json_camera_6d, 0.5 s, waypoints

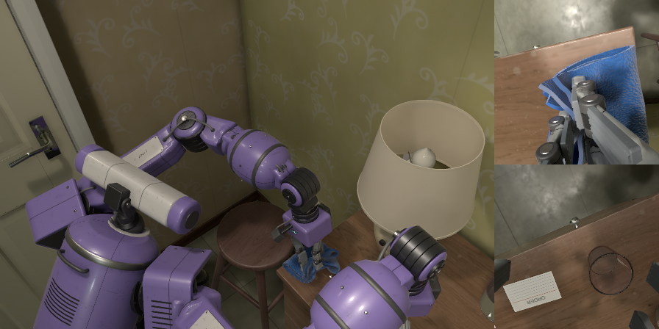R 278 308 971, 2 67 74, -2 -74 67, 128. L 171 244 1244, 21 78 58, -56 -39 73, 6. Camera 1947, -7 -67 -74
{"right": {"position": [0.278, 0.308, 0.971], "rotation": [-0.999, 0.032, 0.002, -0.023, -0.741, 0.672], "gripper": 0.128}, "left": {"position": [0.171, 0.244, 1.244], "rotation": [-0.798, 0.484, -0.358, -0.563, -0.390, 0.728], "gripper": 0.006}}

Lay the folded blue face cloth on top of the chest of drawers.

{"right": {"position": [0.278, 0.307, 0.971], "rotation": [-0.999, 0.038, 0.002, -0.027, -0.742, 0.670], "gripper": 0.128}, "left": {"position": [0.196, 0.279, 1.235], "rotation": [-0.798, 0.486, -0.358, -0.565, -0.392, 0.726], "gripper": 0.006}}
